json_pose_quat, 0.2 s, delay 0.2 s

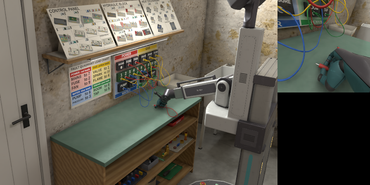R 665 -202 -5, 48 15 -87, 25 -97 -3, 0, tips 19 37 103, 19 58 103, 7 32 75, -8 28 68, -17 30 59. Base. Camera -382 1827 1027, 48 -80 -37, -85 -52 2
{"arm": {"position": [0.665, -0.202, -0.005], "rotation": [0.048, -0.958, -0.120, -0.255], "gripper": 0.000, "thumb": [0.019, 0.037, 0.103], "index": [0.019, 0.058, 0.103], "middle": [0.007, 0.032, 0.075], "ring": [-0.008, 0.028, 0.068], "little": [-0.017, 0.030, 0.059]}, "base": [0.000, 0.000, 0.000]}

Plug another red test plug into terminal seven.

{"arm": {"position": [0.666, -0.202, -0.001], "thumb": [0.019, 0.036, 0.103], "index": [0.019, 0.059, 0.103], "middle": [0.007, 0.033, 0.077], "ring": [-0.008, 0.028, 0.069], "little": [-0.016, 0.030, 0.059]}}
